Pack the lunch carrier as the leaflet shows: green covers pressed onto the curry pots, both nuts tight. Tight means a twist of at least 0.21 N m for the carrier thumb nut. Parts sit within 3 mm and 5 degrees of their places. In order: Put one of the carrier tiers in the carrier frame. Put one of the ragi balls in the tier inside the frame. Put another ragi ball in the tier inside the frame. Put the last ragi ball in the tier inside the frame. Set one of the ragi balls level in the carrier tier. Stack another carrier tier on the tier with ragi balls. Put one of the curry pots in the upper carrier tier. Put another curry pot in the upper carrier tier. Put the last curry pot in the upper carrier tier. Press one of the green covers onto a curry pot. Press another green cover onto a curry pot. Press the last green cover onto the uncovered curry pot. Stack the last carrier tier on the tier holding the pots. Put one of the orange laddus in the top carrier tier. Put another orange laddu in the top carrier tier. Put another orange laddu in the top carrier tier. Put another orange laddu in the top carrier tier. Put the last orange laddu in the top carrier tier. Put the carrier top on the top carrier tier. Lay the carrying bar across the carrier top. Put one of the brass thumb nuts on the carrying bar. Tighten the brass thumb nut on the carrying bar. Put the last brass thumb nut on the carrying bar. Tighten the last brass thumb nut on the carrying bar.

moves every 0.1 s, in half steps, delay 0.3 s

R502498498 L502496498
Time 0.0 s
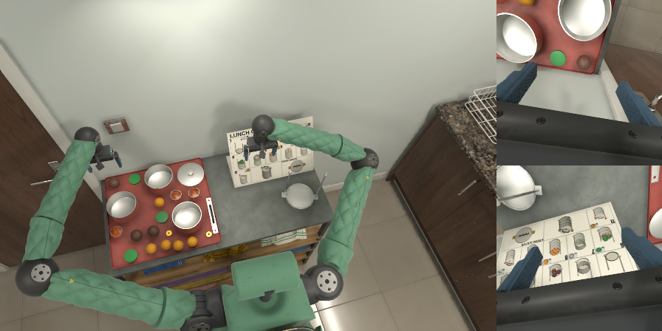C559 R523828458500600500402500479110e637825449 L360831446500600500402500479110e351774318

hold
L503496496
L501496494
L498494491
L496492491
L494494489
L493494486500502502500e505496507
L491494486e505494503
L491492484e504494501
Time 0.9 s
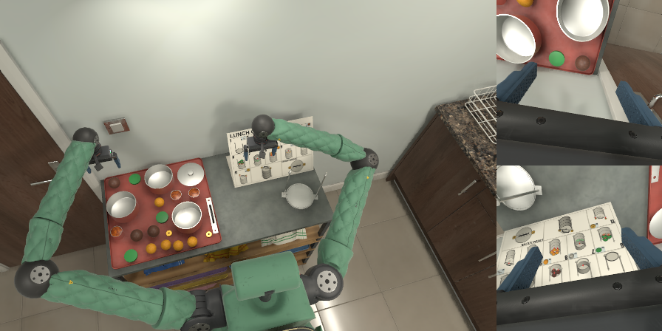C559 R523828458500600500402500479110e637825449 L359830444500600500402500479110e350775317

L487492481502500500500e500498498
L486490479e499500496
L484492476500502502500e499500496
L485492475e501498494
L483492472500502502500e502498492
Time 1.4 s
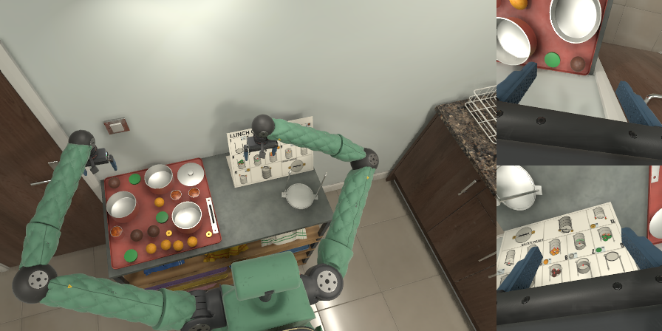C559 R523828459500600500402500479110e637825449 L356830441499600501402500480110e350774314

L480492469502502500500e500500488
L478490469502504500500e499500485
L478492467e498502487
L478494465500502502500e498502487
L479494463500502502500e499502485
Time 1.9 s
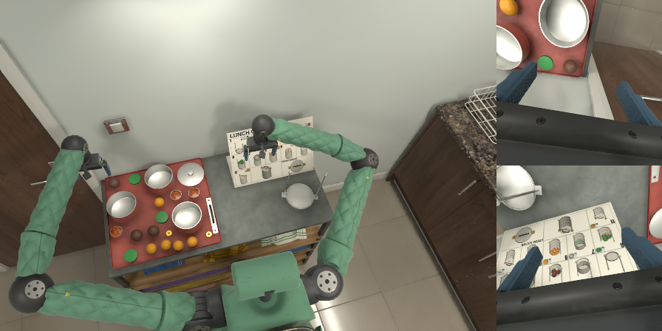C559 R523828459500600500402500479110e637825449 L351829435499600501402499481110e350775307

L477494463500504500500e498502481
L477496461500504500500e498504481
L476498458500504500500e498506479
L476498458500504500500e496508479
L478498459500504500500e496508479
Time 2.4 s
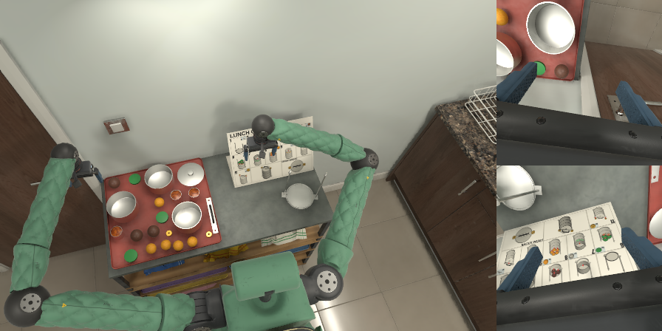C559 R523828459500600500402500479110e637825449 L344828426499600501401499484110e349776298

L478500457500504500500e496510477
L478504455500506500500e496512477
L478504455500506498500e495514475
L480506455500506498500e495514475
L480508455500506498500e495516475
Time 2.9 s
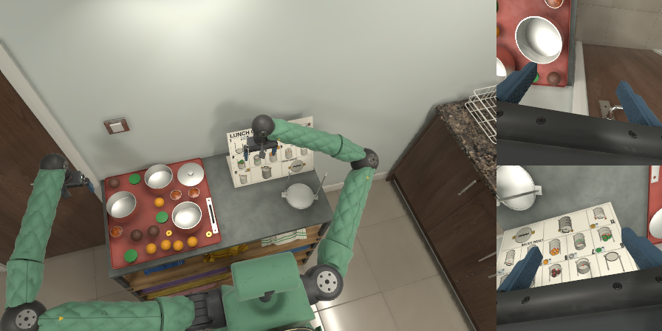C559 R523828458500600500402500479110e637825449 L338828416499600502401499488110e347780288

L480510455500508498500e494518476
L482512456500508498500e494520476
L486514456500508498500e492524478
L488516459500510498500e492526478
L488518459501510496500e492528480
